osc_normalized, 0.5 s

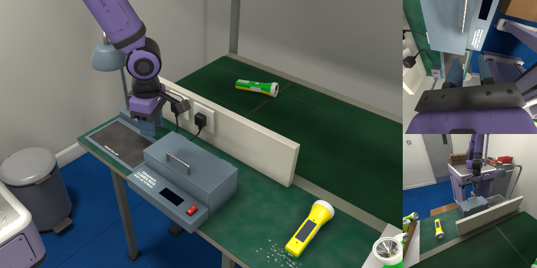R 685 -263 967, 0 0 -100, -92 -39 0, 32. Camera 230 -844 1529, 58 52 -63, 67 -75 -1

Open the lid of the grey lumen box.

[0.131, -0.309, -0.240, -0.008, -0.003, -0.554, 0.32]
